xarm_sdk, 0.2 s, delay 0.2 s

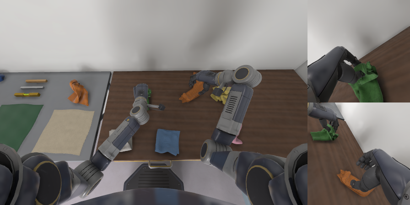R 511 -219 963, 12 10 -99, 75 64 15, 45, tips 15 17 125, 21 77 125, 4 77 125, -12 77 122, -28 79 110. L 563 52 870, 56 1 -83, -83 -3 -56, 3, tips 16 -35 125, 22 -53 126, 9 -53 127, -12 -47 121, -28 -49 110. Base. Head 0 57. Camera 103 -1 1470, 54 0 -84, 0 -100 0
right.set_servo_cartesian([511.1, -218.8, 963.0, 171.2, 0.1, 130.6])
right.set_gripper_position(397)
right.move_thumb(15.3, 16.7, 124.5)
right.move_index(20.7, 76.6, 125.5)
right.move_middle(3.9, 76.5, 125.1)
right.move_ring(-12.4, 76.6, 121.7)
right.move_little(-27.9, 78.6, 109.5)
left.set_servo_cartesian([562.9, 52.0, 870.1, -145.9, -0.4, -87.9])
left.set_gripper_position(26)
left.move_thumb(16.4, -35.0, 125.0)
left.move_index(21.8, -53.0, 126.5)
left.move_middle(9.0, -52.7, 126.5)
left.move_ring(-12.3, -46.8, 121.3)
left.move_little(-27.9, -49.0, 109.5)
base.move(0.0, 0.0, 0.0)
head.move(-0.1, 57.4)

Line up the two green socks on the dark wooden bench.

right.set_servo_cartesian([511.2, -218.7, 962.9, 171.2, 0.1, 130.6])
right.set_gripper_position(396)
right.move_thumb(15.2, 16.9, 124.5)
right.move_middle(3.9, 76.7, 125.1)
right.move_ring(-12.4, 75.9, 121.9)
right.move_little(-27.8, 78.6, 109.5)
left.set_servo_cartesian([555.7, 52.4, 867.3, -134.9, -0.2, -89.0])
left.set_gripper_position(0)
left.move_thumb(21.2, -77.5, 102.1)
left.move_index(18.3, -25.9, 113.1)
left.move_middle(4.6, -39.3, 118.9)
left.move_ring(-12.2, -46.5, 121.2)
left.move_little(-27.6, -49.9, 109.5)
